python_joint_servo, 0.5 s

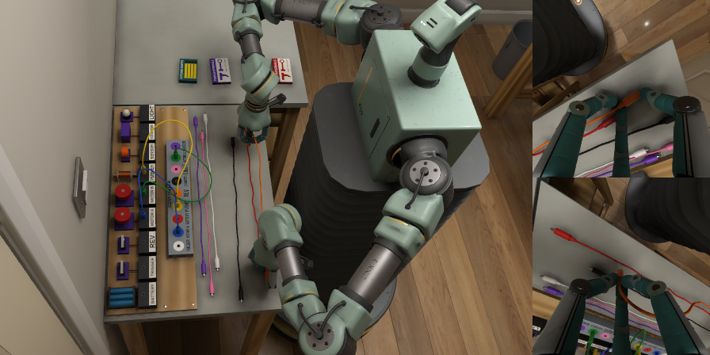R joints 71 39 -91 134 -146 112 148, 336 -142 75, 0 -1 -100, -2 100 -1, 1, tips 0 -12 147, 5 5 146, -5 4 145. L joints 64 51 -95 133 -152 104 142, 320 225 17, 0 5 -100, 0 100 5, 29, tips 0 38 146, 13 -8 147, -13 -7 146. Torso joints 390. Base. Camera 534 718 1297, -16 -51 -85, -99 10 12
right.servo_j([1.246, 0.673, -1.583, 2.335, -2.543, 1.948, 2.579])
right.gripper.move(0.001)
right.move_thumb(0.000, -0.012, 0.147)
right.move_index(0.005, 0.005, 0.146)
right.move_middle(-0.005, 0.004, 0.145)
left.servo_j([1.120, 0.896, -1.661, 2.330, -2.656, 1.815, 2.481])
left.gripper.move(0.029)
left.move_thumb(0.000, 0.038, 0.146)
left.move_index(0.013, -0.008, 0.147)
left.move_middle(-0.013, -0.007, 0.146)
torso.move(0.390)
base.move(0.000, 0.000, 0.000)

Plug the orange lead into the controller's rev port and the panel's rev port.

right.gripper.move(0.000)
right.move_thumb(0.000, 0.002, 0.140)
right.move_index(-0.008, -0.005, 0.136)
right.move_middle(0.008, -0.005, 0.136)
left.servo_j([1.116, 0.905, -1.660, 2.329, -2.655, 1.806, 2.476])
left.move_thumb(0.000, 0.037, 0.146)
left.move_index(0.013, -0.008, 0.146)
left.move_middle(-0.013, -0.008, 0.146)
